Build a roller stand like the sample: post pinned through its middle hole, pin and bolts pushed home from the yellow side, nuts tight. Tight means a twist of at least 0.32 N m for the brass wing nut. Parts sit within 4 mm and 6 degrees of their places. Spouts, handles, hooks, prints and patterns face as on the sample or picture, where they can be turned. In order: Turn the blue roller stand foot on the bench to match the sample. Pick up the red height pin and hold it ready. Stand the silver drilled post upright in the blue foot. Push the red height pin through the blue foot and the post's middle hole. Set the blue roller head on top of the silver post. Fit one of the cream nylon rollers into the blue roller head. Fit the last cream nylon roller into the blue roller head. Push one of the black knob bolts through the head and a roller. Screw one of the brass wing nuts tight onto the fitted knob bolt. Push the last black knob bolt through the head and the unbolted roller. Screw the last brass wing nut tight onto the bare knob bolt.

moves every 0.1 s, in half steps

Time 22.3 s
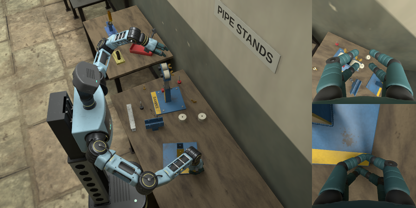C551 R529901444512599509598487513000t519499628i519508629m481496625r481490631e464828393 L491793586570571510555457429022t519519631i519481631m481481631r481519631e398799610

R499490497 L517522646525522502500
R499490497 L520550636523522506500
R499490497 L521572626523522508500
R499490497t500520486i500466475m500478482r500539471 L523596610522522510500
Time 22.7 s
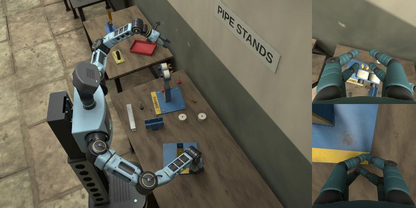C551 R529899444512599509598487513000t519499628i519508629m481496625r481490631e464827393 L494799610569571510545468417022t519519631i519481631m481481631r481519631e391800610

R499490497t500515491i500473484m500485489r500531480 L524614593521522512500
R499490497t500509495i500482490m500493495r500523487 L525628573519522513500
R499490496t500502498i500491496m500501500r500513494 L525638555518520515500
R499490496t500496501i500501500m500510504r500504499 L525646538518520515500
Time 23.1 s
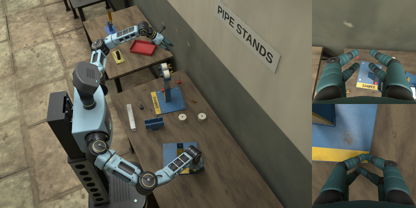C551 R529897444512599509598487513000t519498629i519509629m481498625r481490631e464827392 L499819625565575509536480409022t519519631i519481631m481481631r481519631e390801610

R499492496r500503499 L525650526516520516500
R499492497 L526654511513520517500
R497490497t500507496i500489494m500492495r500513493 L525654502513520517500
R497490497t500518489i500473483m500475483r500528481 L524656492512520519500
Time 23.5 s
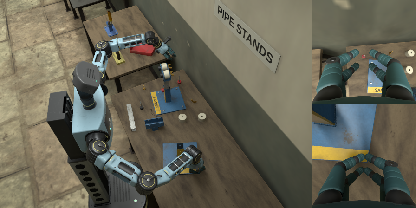C551 R529896444512599509598487513000t519496629i519509629m481506628r481493630e464826392 L503845629559580508526491404022t519519631i519481631m481481631r481519631e395805610

R498490495t500524483i500465472m500466472r500535470 L522654485510518519500
R499490496t500517488i500473481m500474481r500527479 L524648479509516518500e561540490
R499490497t500511494i500482489m500483489r500519488 L526636480506512513500
R499492497t500504498i500491495m500492495r500510494 L527606484506508508500
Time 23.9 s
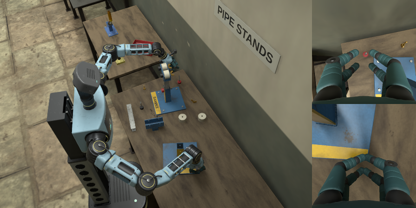C551 R529895443512599509598487513000t519497628i519507628m481504626r481494629e464826391 L508870627551585507517498401022t519519631i519481631m481481631r481519631e405811608

R499492497t500498501i500501500m500502500r500500499 L523574489
Rt500496501i500504501m500505501r500497501 L515542493501502503500
Rt500496501i500504501m500505501
Rt500499500i500501500m500501500r500501500
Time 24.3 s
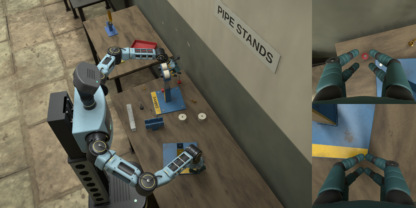C551 R530894443512599509598487513001t519493629i519511629m481508627r481492630e464825391 L511880626550587507515500401022t519519631i519481631m481481631r481519631e410815607

Rt500512493i500482490m500483490r500518489
Rt500523485i500467477m500468477r500532475
Rt500523484i500467474m500468474r500533472
Rt500516490i500475483m500476483r500525481
Rt500510495i500484490m500484490r500517489
R497498497t500504498i500492496m500493496r500508495 L499498496
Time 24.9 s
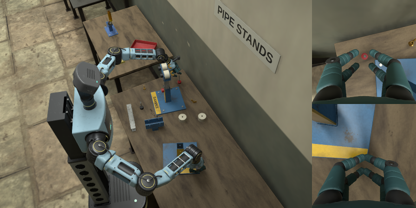C551 R530894443512599509598487513000t519497627i519507627m481504625r481495628e464825391 L511880626550587507515500401022t519519631i519481631m481481631r481519631e410815607

Rt500498501i500502500m500502501r500499500 L498498493
Rt500495502i500506502m500506503r500496502
R499500497i500505502r500496502
Rt500500501i500500501m500502501r500499501
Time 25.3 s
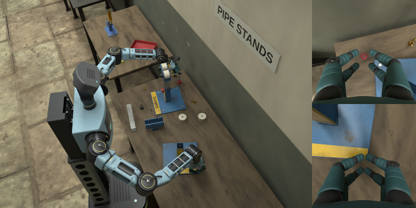C551 R529894443512599509598487513003t519493629i519511628m481509628r481491630e464825391 L511880626550587507515500401022t519519631i519481631m481481631r481519631e410815607

Rt500513494i500481490m500483490r500518489
Rt500524485i500467477m500468477r500533475
Rt500523484i500468475m500469475r500532473
Rt500516490i500476484m500477484r500524483
Rt500510495i500484491m500486491r500516490
Rt500503499i500493497m500494497r500507496
Rt500497501i500503501m500504501r500498501
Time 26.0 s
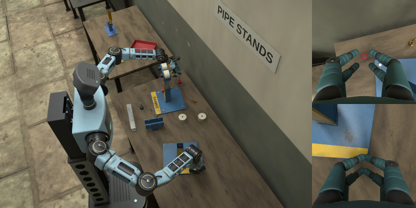C551 R529894443512599509598487513000t519496628i519507627m481505625r481494628e464825391 L511880626550587507515500401022t519519631i519481631m481481631r481519631e410815607

Rt500495502i500506502m500507503r500495502
Ri500505502
Rt500503499i500497499m500497499r500504498
Rt500516492i500478488m500478488r500522487
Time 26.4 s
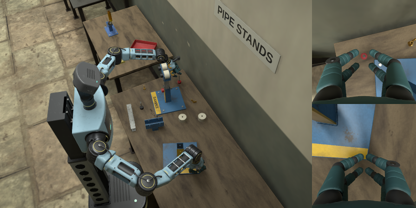C551 R529894443512599509598487513002t519493629i519511629m481510628r481491629e464825391 L511880626550587507515500401022t519519631i519481631m481481631r481519631e410815607

Rt500525483i500465474m500465474r500535473
Rt500521485i500469476m500469476r500531475
Rt500515491i500477485m500478485r500523484
Rt500509495i500485491m500486491r500515490
Rt500502499i500494497m500495497r500507497
Rt500496502i500504502m500504502r500497502
Rt500495502i500506502m500506502r500495502 L500498500
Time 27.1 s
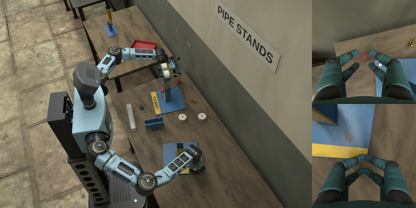C551 R529894443512599509598487513000t519495628i519508627m481506626r481493628e464825391 L511880626550587507515500401022t519519631i519481631m481481631r481519631e410815607

Ri500505502m500505502r500496502 L504506499
Rt500504498i500495498m500495498r500506497 L509514499
Rt500517491i500476487m500477487r500524486 L517530500502502501500
Rt500526483i500464473m500465473r500535472 L523540502
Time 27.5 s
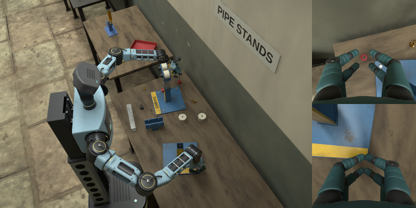C551 R529894443512599509598487513000t519496627i519508627m481506626r481495627e464825391 L513883626550587507515500401022t519519631i519481631m481481631r481519631e412816606

Rt500521486i500470477m500470477r500530476 L523542502
Rt500514491i500478485m500478485r500523484 L521536501
Rt500508496i500486492m500486492r500515491 L515526501
Rt500502499i500495497m500495497r500506497 L509516499
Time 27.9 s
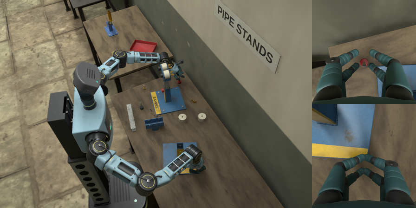C551 R530894443512599509598487513000t519497627i519507627m481505626r481495627e464825391 L517889627549587507514500401022t519519631i519481631m481481631r481519631e418820603

Rt500496502i500505502m500505502r500496502
Rt500495502i500505502m500506502r500495502
Rm500504502
Rt500509495i500486493m500486493r500514492
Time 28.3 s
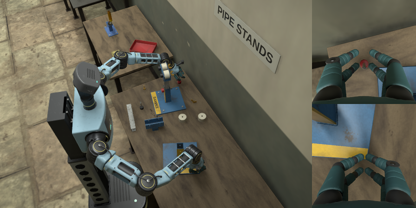C551 R529894443512599509598487513003t519492629i519511629m481510628r481491629e464825391 L517891627549587507514500401022t519519631i519481631m481481631r481519631e419821602

Rt500522487i500470480m500470480r500530479
Rt500525483i500466473m500466472r500534471
Rt500517490i500475483m500475482r500525482
Rt500510494i500483490m500483489r500518489
Rt500504498i500492496m500492496r500509495
Rt500498501i500501500m500501500r500499500
Rt500495503i500507503m500506503r500495503
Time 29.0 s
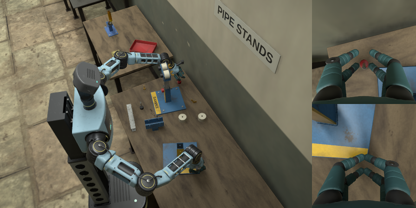C551 R529894443512599509598487513000t519495628i519508627m481506627r481493628e464825391 L517891627549587508514500401022t519519631i519481631m481481631r481519631e419821602

Rt500496502r500495502
Rt500504498i500494497m500496497r500505497
Rt500518490i500475486m500477485r500523485
Rt500526482i500464472m500465471r500535471
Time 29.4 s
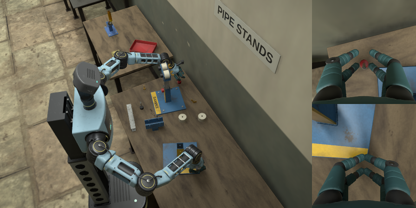C551 R529894443512599509598487513000t519497627i519506626m481505625r481495626e464825391 L517891627549587508514500401022t519519631i519481631m481481631r481519631e419821602

Rt500522485i500469476m500470476r500530475
Rt500515490i500477484m500478485r500523484
Rt500509495i500485491m500486492r500515491
Rt500503498i500494497m500495497r500506497
Rt500497502i500504502m500504502r500497502
Rt500495502i500507503m500506503r500494503
Rt500496502
Rt500507497i500490495m500490496r500510495 Lt500495500i500505500m500505500r500495500
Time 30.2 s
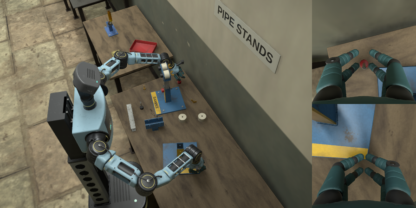C551 R529894443512599509598487513002t519493629i519511628m481509628r481491629e464825391 L517891627549587508514500401022t519519631i519481631m481481631r481519631e419821602

Rt500520489i500472483m500473483r500528482
Rt500526482i500464472m500465472r500536471 Lt500495500i500505500m500505500
Rt500519487i500473480m500473479r500528479 Lt500495500i500505500m500505500r500495500
Rt500513492i500481488m500481487r500520487 Lt500495500i500505500m500505500r500495500
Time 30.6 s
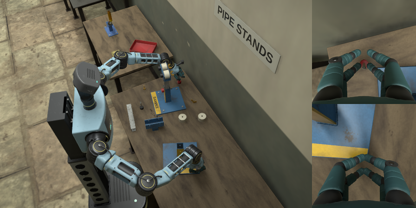C551 R529894443512599509598487513000t519497627i519506626m481505626r481495627e464825391 L517891627549587508514500401011t519513631i519486631m481486631r481514631e419821602

Rt500506496i500489494m500489493r500512493 Lt500495500i500505500m500505500
Rt500501500i500498499m500498499r500502499 Lt500494500i500505500m500505500r500495500
Rt500495503i500506503m500506503r500495503 Lt500494500i500505500m500500499r500501500
Rt500496502r500495502 Li500505500m500499500r500500499
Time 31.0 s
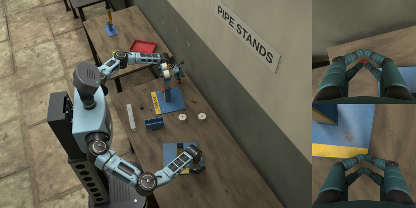C551 R529894443512599509598487513000t519494629i519508627m481507627r481493628e464825391 L517890627549587508514500401000t519506631i519492631m481489632r481512632e419821602

Rm500504502 Lt500498498i500504498m500506498r500494498
Rt500508496i500489495m500488494r500511494 Lt500496497i500507496m500510497r500490497
Rt500520488i500472482m500472481r500528481 Lt500498498i500504497m500507498r500494498
Rt500526482i500464471m500464471r500536471 Li500503498
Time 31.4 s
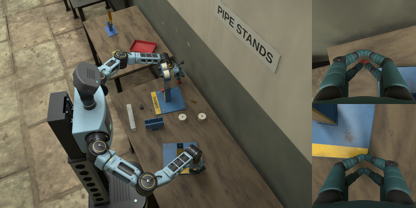C551 R529894443512599509598487513000t519496628i519507627m481505627r481495627e464825391 L517891627549587508514500401000t519506631i519493631m481490631r481511631e419821602

Rt500519487i500472479m500472479r500528479
Rt500513493i500480487m500480487r500520487
Rt500507497i500489494m500488494r500512494
Rt500501500i500498499m500498499r500502499
Rt500495502i500506502m500505502r500495502
Rm500505502r500495502
Ri500504502
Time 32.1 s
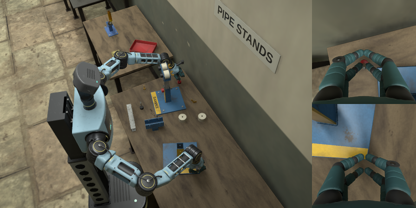C551 R529894443512599509598487513003t519492629i519511628m481509628r481491628e464825391 L517891627549587508514500401000t519506630i519493630m481490631r481511631e419821602

Rt500508497i500489495m500489495r500511495
Rt500520489i500472483m500472482r500528482
Rt500526482i500464472m500464471r500536471
Rt500519487i500472480m500472479r500528479
Rt500513492i500480487m500480486r500520486
Rt500507497i500489494m500488493r500512493
Rt500501500i500498499m500497499r500503499
Rt500495502i500506502m500505502r500495502
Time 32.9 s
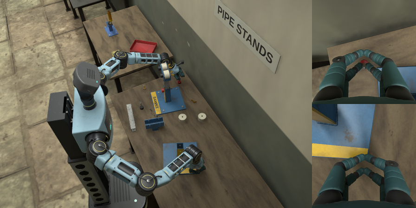C551 R529894443512599509598487513000t519496628i519507627m481506627r481494627e464825391 L517891627549587508514500401000t519506630i519493630m481490631r481511631e419821602

Rm500505502
Ri500504502
Rt500508496i500489495m500489494r500511494
Rt500520489i500472483m500472482r500528482
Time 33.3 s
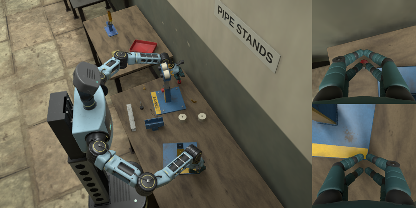C551 R529894443512599509598487513000t519494629i519510628m481508628r481492628e464825391 L517891627549587508514501401000t519506630i519493630m481490631r481511631e419821602

Rt500526482i500464472m500465471r500535471
Rt500520487i500471479m500471478r500529478
R496484501504502501500t500513491i500478485m500478484r500522484 L498492499
R492466506509508503500t500493500i500500498m500501498r500499498 L498480499
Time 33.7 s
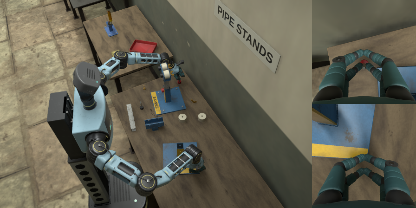C551 R529892443511599510599488512000t519496627i519507626m481505627r481495627e463825391 L517890627549587507514500401000t519506630i519493630m481490631r481511631e419821602

R486434514520516509500t500473504i500523504m500524504r500476504 L499452497498500499500
R479408524528524516500t500470504i500529505m500530505r500470505 L501420498495498496500
R474388533537528521500t500478503i500524504m500525504r500475504 L506390496487498493500
R467380539539532527500t500492500i500511501m500512501r500488501 L511368493479496488500
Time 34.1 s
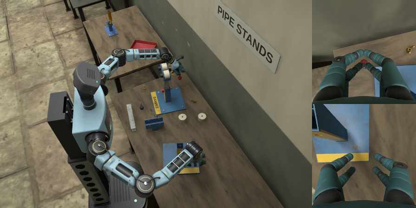C551 R526877448505597526600496497048t519467631i519531631m481531631r481469631e462822387 L518876626551586504515496401000t519506630i519493630m481490631r481511631e417817604

R465378545544534532500t500499500m500503500r500497500e498474487 L514358486469496485500
R464378549545536535500t500501500i500500501m500499500r500501500 L512356479464496483500
R463380553546536539500t500502500i500499500 L509358467458498481500t500499499
R462382554544534543500i500498500m500498500r500502500 L504360459453498482500
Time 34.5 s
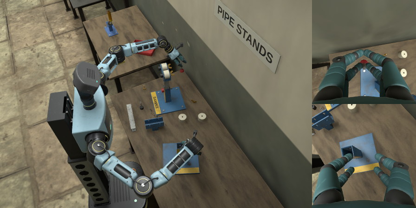C551 R520856457495587549596519477048t519468631i519532631m481532631r481468631e462818384 L521852622560579488516473405000t519506630i519493630m481490631r481511631e415812606

R461386556545532548500t500502500 L500364447451498483500
R461390558543532551500 L495370437449498482500t500498500
R462392561542530555500i500499500m500499500r500501500 L490376426446498483500
R460394565540526556500t500501500i500499500m500499500r500501500 L485382416444500485500
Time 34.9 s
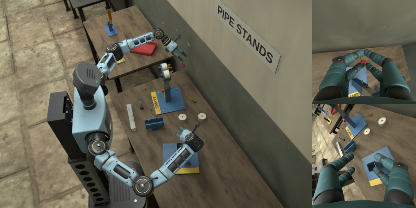C551 R513837468483568571580552469045t519470631i519531631m481531631r481469631e462817385 L520830611567566467513445418000t519506631i519493630m481490631r481511631e411808607

R459396568539524558500 L479390408441502486500
R460398573538520560500t500501500i500498500m500498500r500502500 L474400400441504488500t500498499
R458400577538518562500i500499500 L470410392440506490500
R459404581536514561500i500499500m500499500r500501500 L466420384439508491500
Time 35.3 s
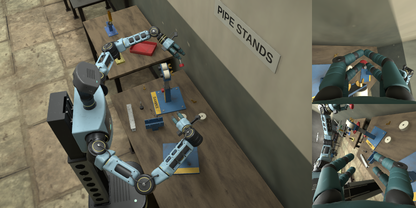C551 R507819481473544586553581476043t519471631i519529631m481529631r481471631e464818388 L516812594571546446507420441000t519506631i519493630m481490631r481511631e405807609

R456410589534510561500 L462430379441510494500t500498499
R456418595532508560500e520514541 L458442373443512495500
R459432604530504559500 L455454370444512497500
R460448613527502556500 L452468365448514499500
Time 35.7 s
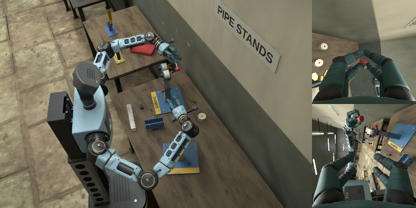C551 R500805498465517592521597490043t519471631i519529631m481529631r481471631e467821394 L509802572568523430502405470000t519506631i519493630m481490631r481511631e398806610

R466470615521500548500 L452484365451514500500
R472488611517500536500 L451502366456514499500
R479500590511500523500 L456514385462512499500
R486502565 L464520409472510501500
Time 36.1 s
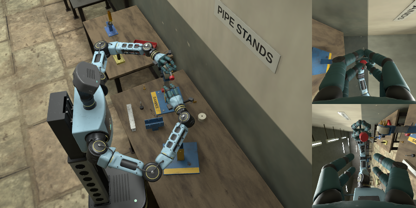C551 R495803516463502593501600499043t519471631i519529631m481529631r481471631e470825406 L501801551562505422500400494000t519506631i519493630m481490631r481511631e392804610

R491502537504502506500 L476516441483506500500
R494502517
L494504487
hold
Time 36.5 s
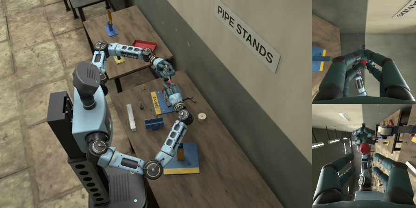C551 R495803519464500593500600500043t519471631i519529631m481529631r481471631e471826409 L499803546561500421500400499000t519506631i519493630m481490631r481511631e392805610

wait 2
Li500503499
hold
R498498495
L497498497
hold
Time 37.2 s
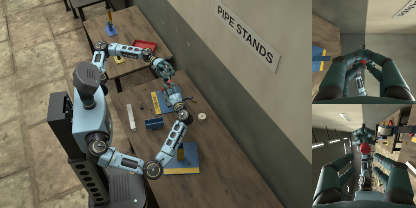C551 R495803519464500593500600500043t519471631i519529631m481529631r481471631e471826409 L499803546561501421500400499000t519506631i519493630m481490631r481511631e392805610

hold
R497500503504500501500 L497500497
R497504509508500503500
R496508518511500504500
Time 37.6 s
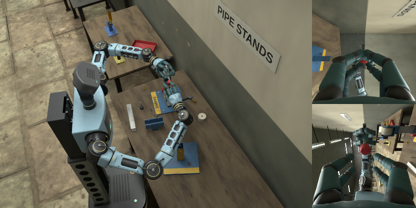C551 R495803520464497593499600503043t519471631i519529631m481529631r481471631e471827410 L499803545561501421500400499000t519506631i519493630m481490631r481511631e392805610

R496508522513502505500
R496506524
R495500521506502502500
R494498517504500501500
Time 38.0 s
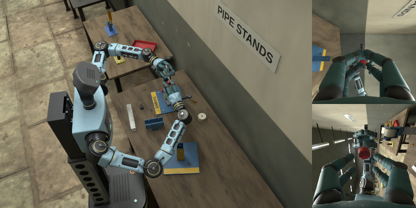C551 R494804525464492593497600508043t519471631i519529631m481529631r481471631e470830414 L499803546561501421500400499000t519506631i519493630m481490631r481511631e392805610

R496498511
R498498506
hold
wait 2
Rt500506500i500494500m500494500r500506500
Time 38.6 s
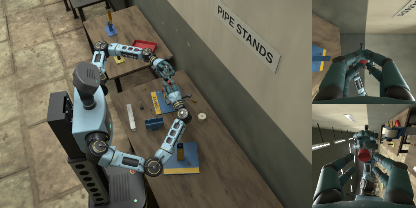C551 R494804526464491593496600509043t519471631i519529631m481529631r481471631e470831415 L499803545561501421500400499000t519506631i519493630m481490631r481511631e392805610

Rt500512500i500488500m500488500r500512500
Rt500512500i500488500m500488500r500512500
Rt500512500i500488500m500488500r500512500
Rt500505498i500492497m500493497r500507497
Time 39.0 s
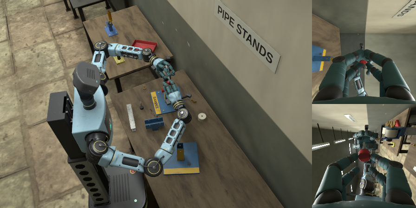C551 R494804526464491593496600509025t519481632i519522632m481517631r481483631e470831415 L499803546561501421500400499000t519506631i519493630m481490631r481511631e392805610

Rt500516492i500473487m500479489r500522489
Rt500526485i500459474m500467478r500533478 L497498497
Rt500529484i500457471m500469477r500531477
Rt500530484i500455470m500473480r500527480
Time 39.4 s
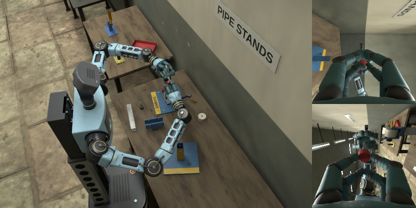C551 R494804526464491593496600509022t519482630i519520631m481505625r481495625e470831415 L499803545561501421500400499000t519506631i519493630m481490631r481511631e392805610

Rm500473481
hold
Ri500456470
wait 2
Lt500499499i500502499m500505498r500495498
Lt500504500i500497500m500500499r500500499
Lt500510501i500492501m500494500r500505500
Lt500511501i500490501m500493500r500506500
